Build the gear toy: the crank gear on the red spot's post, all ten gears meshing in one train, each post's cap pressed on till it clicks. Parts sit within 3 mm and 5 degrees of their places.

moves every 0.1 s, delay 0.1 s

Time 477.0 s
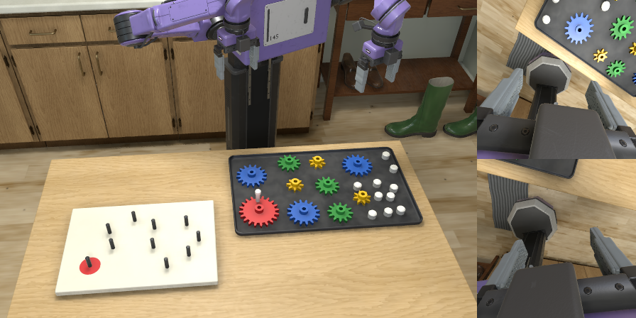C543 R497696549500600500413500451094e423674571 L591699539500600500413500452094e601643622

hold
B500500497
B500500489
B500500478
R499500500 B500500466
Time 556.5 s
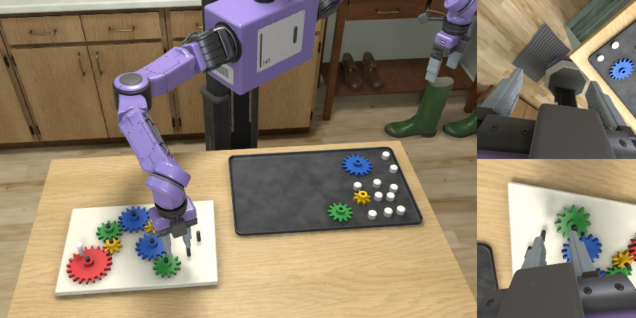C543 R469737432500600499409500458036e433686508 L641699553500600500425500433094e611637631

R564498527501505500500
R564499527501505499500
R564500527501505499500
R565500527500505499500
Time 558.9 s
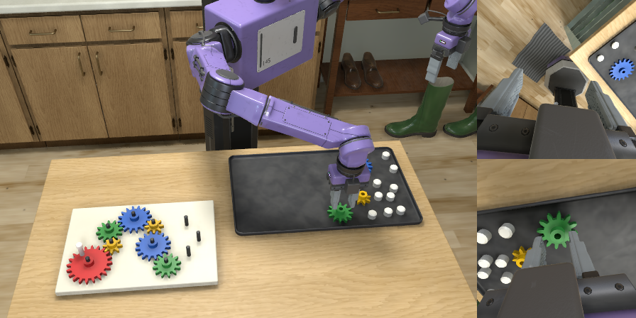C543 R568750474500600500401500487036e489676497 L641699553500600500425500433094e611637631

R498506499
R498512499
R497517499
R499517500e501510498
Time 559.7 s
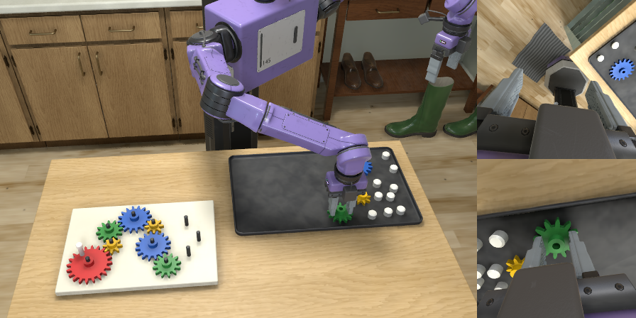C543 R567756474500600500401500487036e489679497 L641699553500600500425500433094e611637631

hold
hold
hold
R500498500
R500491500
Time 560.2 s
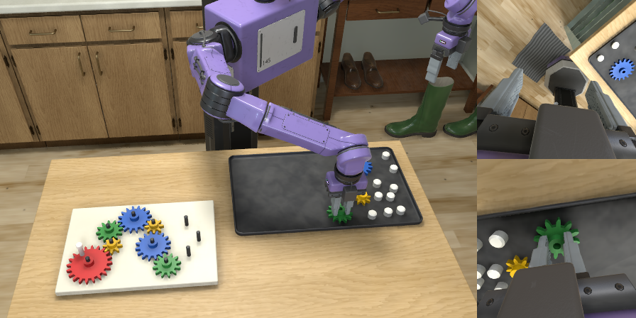C543 R567756474500600500401500487022e489679497 L641699553500600500425500433094e611637631

R500481500499501500500
R496465499500504500500
R489452497500508500500e487479502
R475448491500511500500e474477502
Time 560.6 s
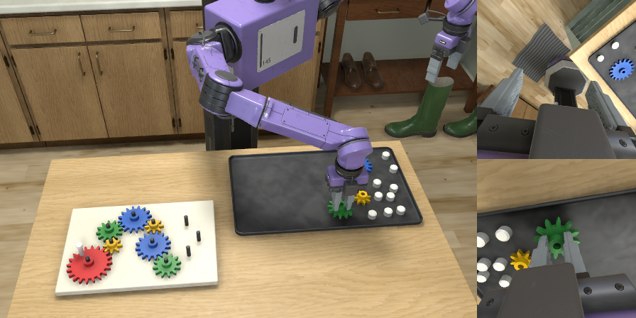C543 R566747473501600500400501490022e487674497 L641699553500600500425500433094e611637631

R460454485500513500500e462482501
R445469480500513501500e452489501
R436483477501513501500e447497501
R432494475501513501500e445503503
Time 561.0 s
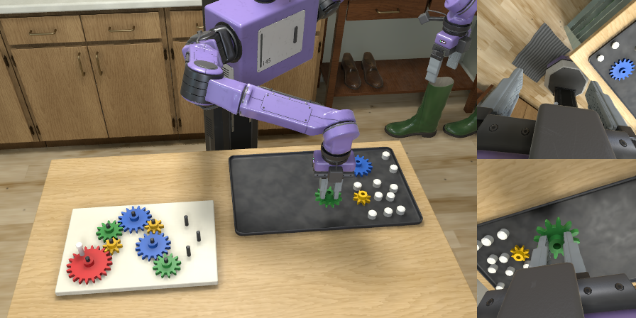C543 R551734467501600499400501504022e473670498 L641699553500600500425500433094e611637631

R432499475501513501500e446507505
R431501475500513501500e448511507
R431501475500514501500
R430501475500514501500
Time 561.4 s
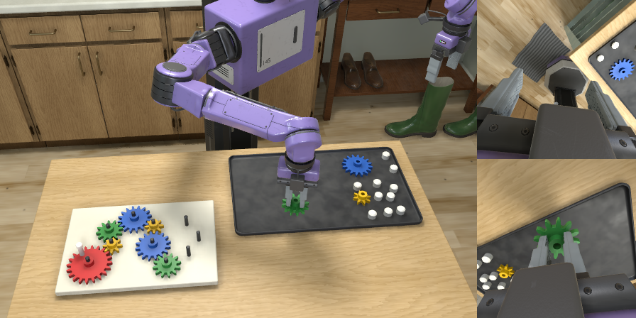C543 R529734459501600500402501519022e455673499 L641699553500600500425500433094e611637631

R431501475501514500500
R430501475501513501500
R431501474500513501500
R431500474500513501500
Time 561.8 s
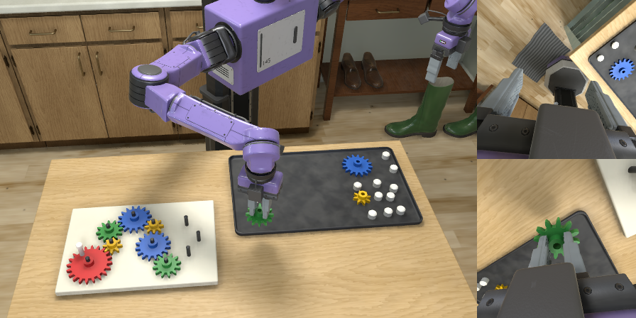C543 R507734450501600500406501534022e442677504 L641699553500600500425500433094e611637631

R431501475500513501500
R430501475500513501500
R431504475500514501500
R436508477500514501500
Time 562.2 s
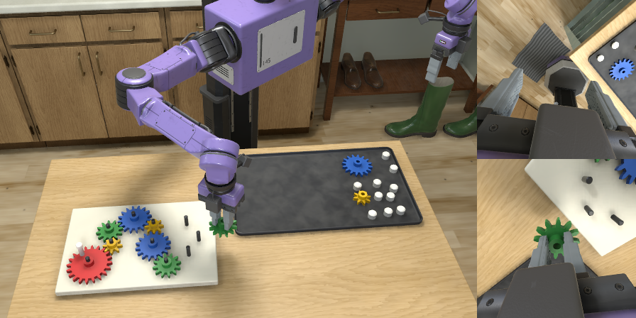C543 R484734442501600500412501547022e433683508 L641699553500600500425500433094e611637631

R445514480500513501500
R461518486500510501500
R477519492500507501500
R491514497
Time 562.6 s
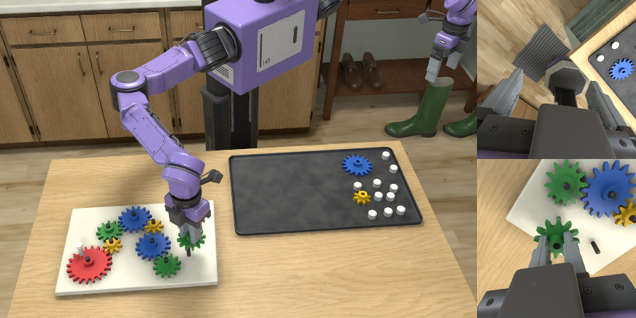C543 R470739436500600500419500558022e430686510 L640699553500600500425500433094e611637631

hold
hold
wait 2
R499502500
R499504499
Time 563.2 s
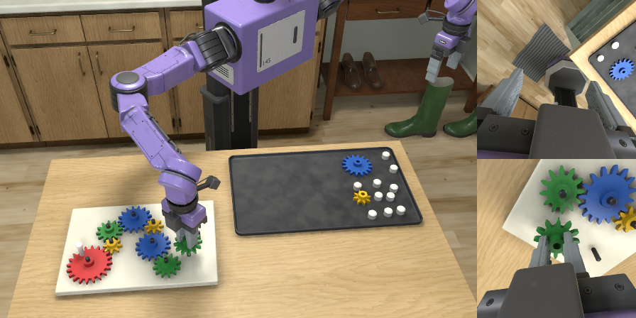C543 R469741436500600500419500559022e430686510 L641699553500600500425500433094e611637631

R499506500
R500507500
R500507500
R500507500
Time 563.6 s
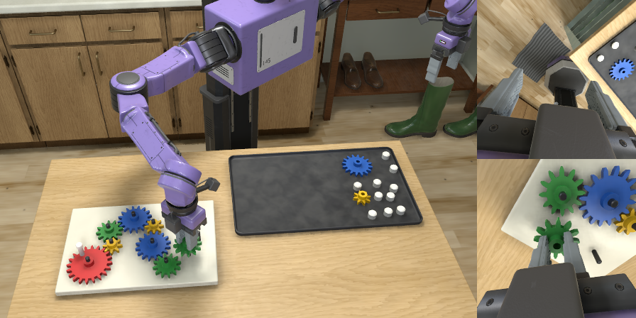C543 R469743436500600500419500559022e430687510 L641699553500600500425500433094e611637631

R500507500
R500507500
R500507500
R500507500
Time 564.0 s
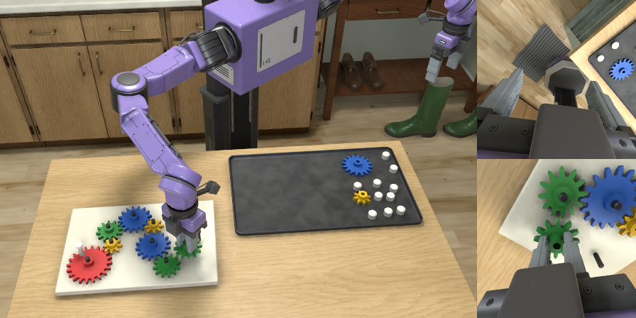C543 R469746436500600500419500559022e430687510 L641699553500600500425500433094e611637631

R500507500
R500507501
R500507501
R500508501
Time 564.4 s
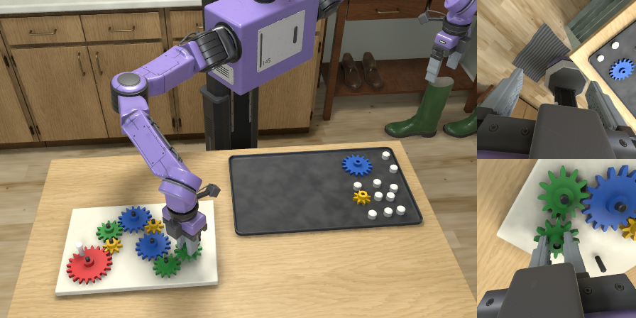C543 R469748436500600500419500559022e430687510 L641699553500600500425500433094e611637631

R500508500
R500507500
R500507500
R500505500
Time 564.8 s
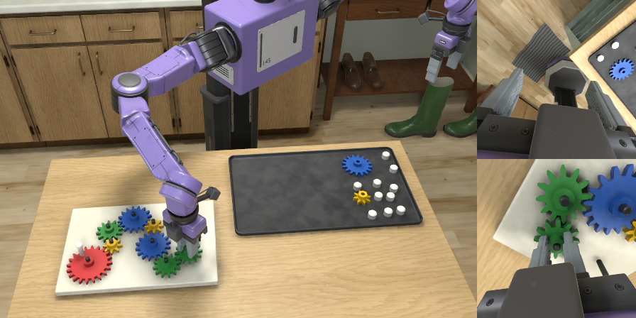C543 R469751436500600500419500559022e430687510 L641699553500600500425500433094e611637631

hold
R500501500
hold
hold
R500501500500500500511
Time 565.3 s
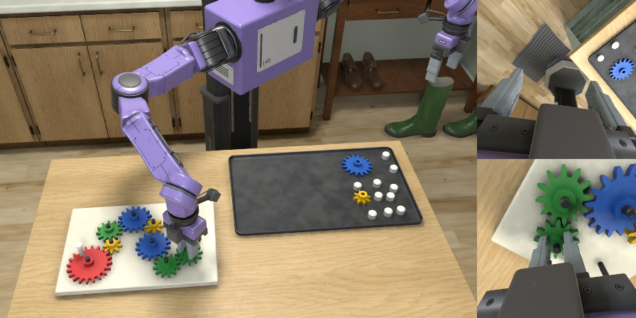C543 R469751436500600500419500559022e430687510 L641699553500600500425500433094e611637631

hold
hold
hold
R500497500
R500491500
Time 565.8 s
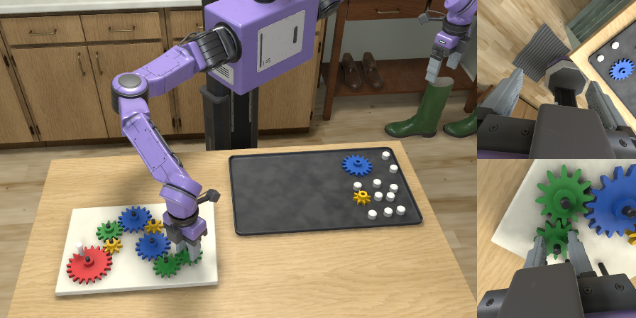C543 R469752436500600500419500559033e430687510 L641699553500600500425500433094e611637631

R502481501500499500500
R510468504499497500500
R521459509499495501503
R537462517498494501500
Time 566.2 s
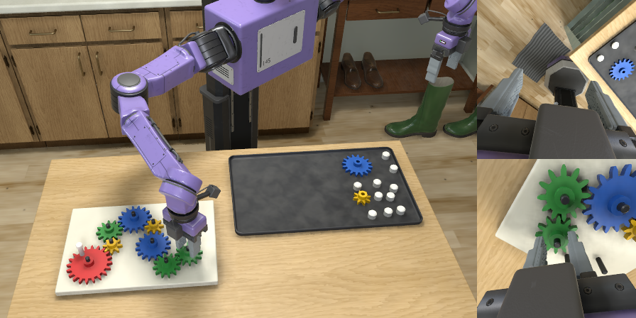C543 R470745436500600500418500558033e430687510 L641699552500600500425500433094e611637631

R551472523499493501500e508492494
R561485527499493501500
R565494528499492501500
R566498528499492501500
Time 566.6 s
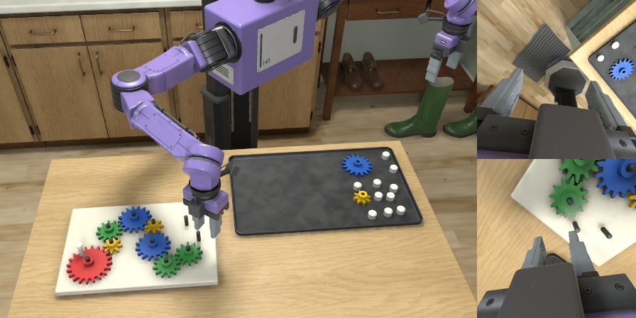C543 R486736444499600498414500551036e433683508 L641699553500600500425500433094e611637631

R566499529498492501500
R565500529498493501500
R565500530498493500500e532483486
R565500529499493500500e536484486
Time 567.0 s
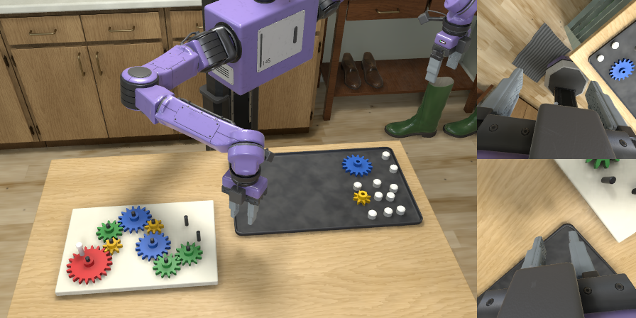C543 R508736453497600495410500544036e442677504 L641699553500600500425500433094e611637631

R566500529499492500500e540484487
R567500529498492500500e545483488
R567500529498492500500e548483490
R567500529498492500500e551485492
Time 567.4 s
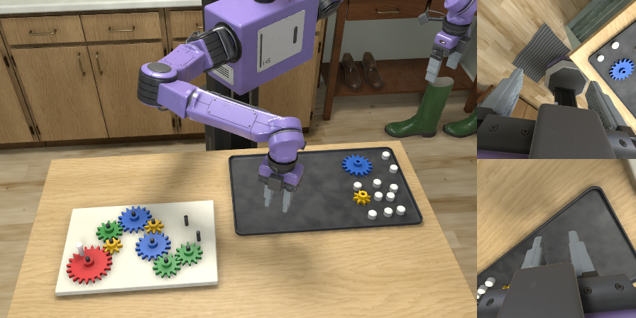C543 R529736463497600493407499536036e456671500 L641699553500600500425500433094e611637631

R566500529498492500500e553487494
R566500529498492500500e555490497
R566500528498493499500e557492500
R567500528498493499500e558494504
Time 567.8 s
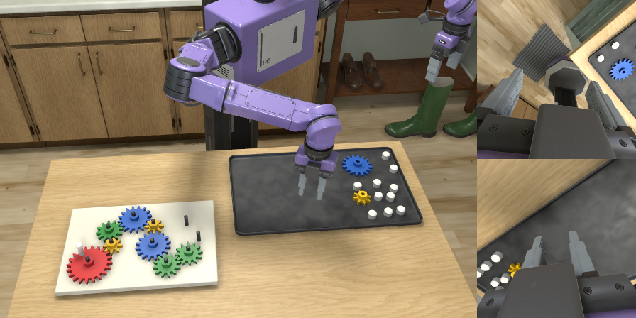C543 R550736473496600491404499527036e474667498 L641699553500600500425500433094e611637631

R567501529498493499500e560497507
R566505528498492500500e560501510
R562512527498492500500e558508511
R552524522498492500500
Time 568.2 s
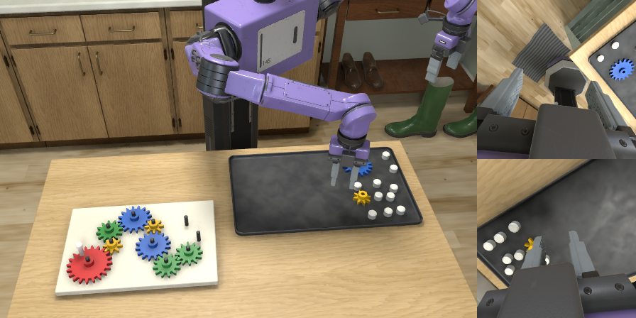C543 R572737482497599489402499520036e494667501 L641699553500600500425500433094e611637631

R538532516498493499500
R522533508498494499500
R510527503
R503516499
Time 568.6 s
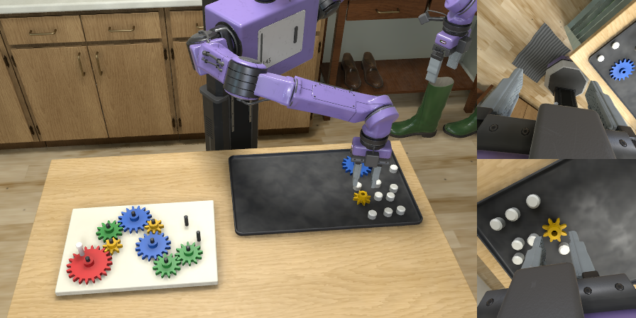C543 R584746488498599487401499512036e504672504 L641699553500600500425500433094e611637631

hold
R500502499
hold
hold
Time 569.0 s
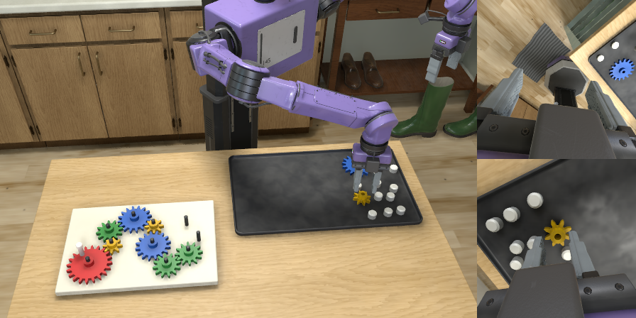C543 R584749487498599486401500511036e504673503 L641699553500600500425500433094e611637631

R499501500
R499506500
R498512500
R499516500e500509498
R499516500e500509498
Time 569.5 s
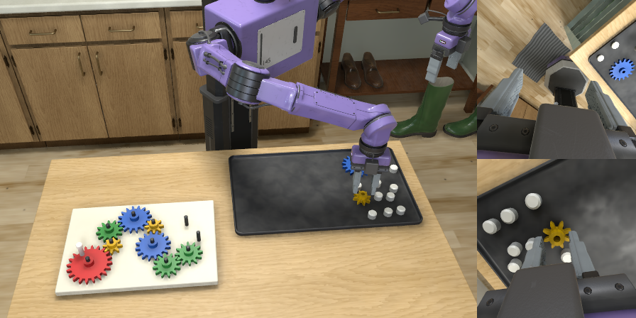C543 R584752487498599486401500511036e505674503 L641699553500600500425500433094e611637631

R500511500e500509498
Re501505499
hold
R500500500500500500464
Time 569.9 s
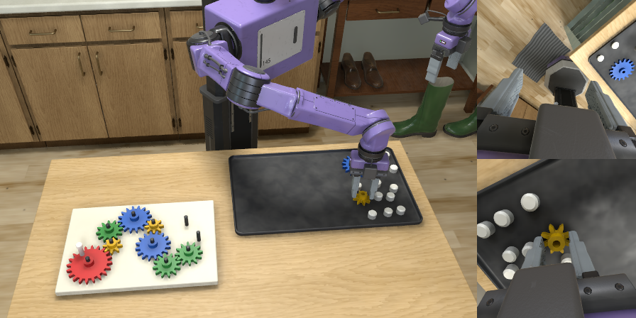C543 R584755487498599486401500511036e505676503 L641699553500600500425500433094e611637631

hold
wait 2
R499499500
R499492500
R499482500
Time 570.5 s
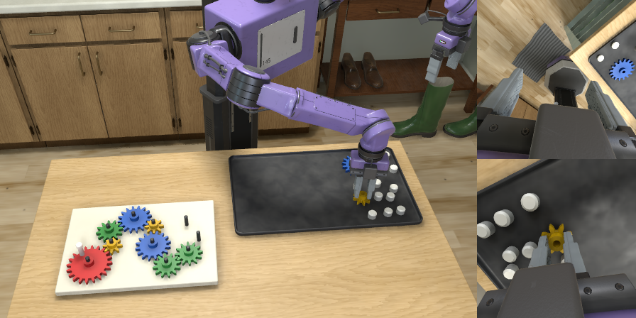C543 R584755487498599486401500511022e504676503 L641699553500600500425500433094e611637631

R496465498500501500500
R490452497500502500500
R475448491500503500500e471474497
R460454487500504500500e458478493
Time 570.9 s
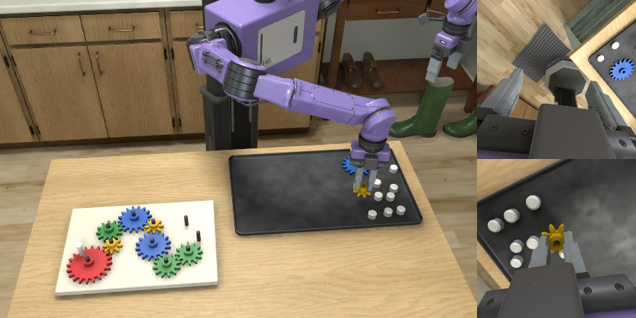C543 R581742486499599486401500513022e500669503 L641699553500600500425500433094e611637631

R445469481501504500500e446486490
R437483478501504501500e440492491
R432494476501504501500e437500492
R431498476500504501500e437504495
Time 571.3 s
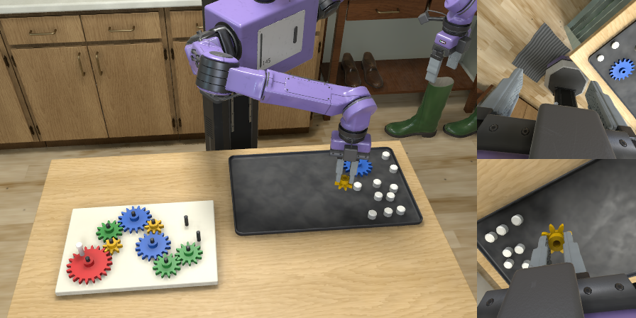C543 R562734480499599486401501517022e481665500 L641699553500600500425500433094e611637631

R430500476500505501500e436507499
R430500476500505501500e438512502
R430501476501505501500
R431501476501504501500
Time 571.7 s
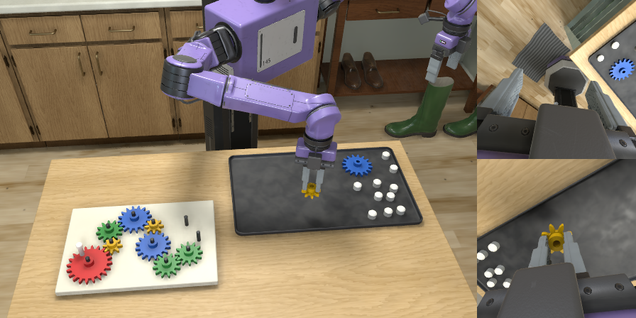C543 R540733471498599486402501522022e460668499 L641699553500600500425500433094e611637631

R430501476500504501500
R430501476500504501500
R430501477500504501500
R430501477500504501500
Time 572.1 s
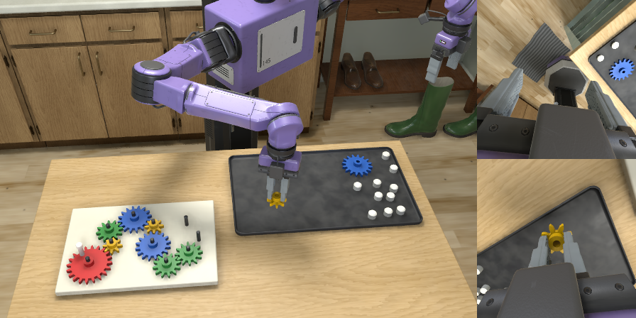C543 R518733463497599487404501526022e442675504 L641699553500600500425500433094e611637631

R431501476500504501500
R431501476500505501500
R430502476500505501500
R431504476500505501500
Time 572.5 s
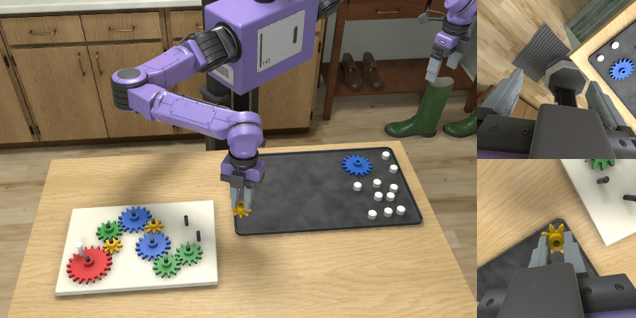C543 R495733455497599487405501531022e429686511 L641699553500600500425500433094e611637631

R436509478500504501500
R444514481500504501500
R461519487
R478519493500502501500
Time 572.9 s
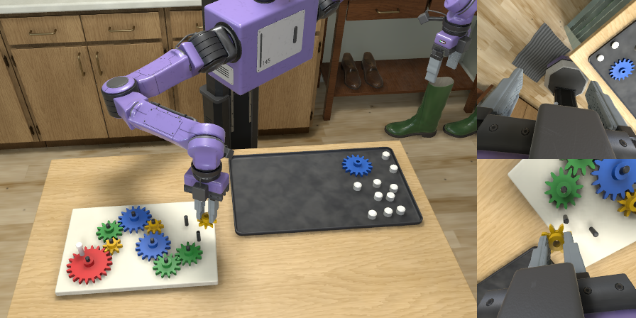C543 R477737448496599487406501535022e422695517 L640699553500600500425500433094e611637631

R491514497
R497508499500501501500
hold
hold
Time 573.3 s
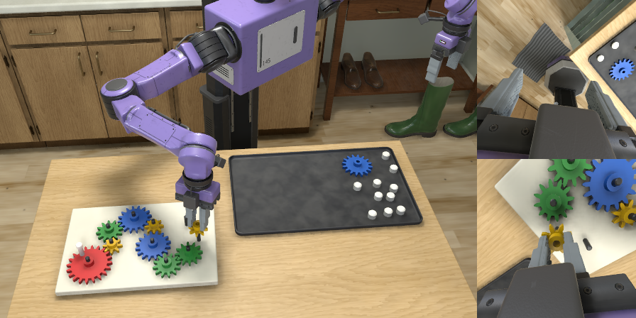C543 R474741448495599487407500536022e422696517 L641699553500600500425500433094e611637631

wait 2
R500501501
R500503500500501500500
R500505500
R500506500
